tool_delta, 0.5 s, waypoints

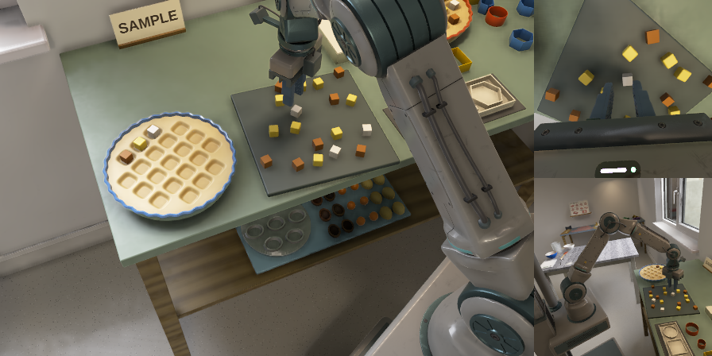R 55 756 747, -1 100 0, 54 0 84, 26. Camera 829, 0 81 58, 100 -1 0

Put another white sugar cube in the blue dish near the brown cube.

R493507511499500500500
